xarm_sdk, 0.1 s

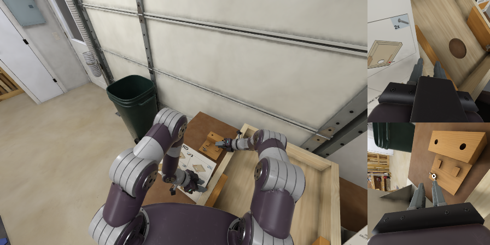R 576 -180 139, 38 64 -67, 8 -75 -66, 21. L 278 -66 185, 6 -72 -70, -94 -27 20, 31. Base. Camera 23 6 926, 68 7 -73, 9 -100 0
right.set_servo_cartesian([575.6, -179.5, 139.3, -135.5, -19.4, -12.0])
right.set_gripper_position(191)
left.set_servo_cartesian([278.4, -66.5, 184.6, 164.1, -43.7, -63.0])
left.set_gripper_position(279)
base.move(0.0, 0.0, 0.0)

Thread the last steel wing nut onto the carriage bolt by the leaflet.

right.set_servo_cartesian([581.7, -157.9, 118.0, -145.0, -31.8, -0.2])
right.set_gripper_position(295)
left.set_servo_cartesian([278.2, -66.2, 184.7, 164.1, -43.7, -63.0])
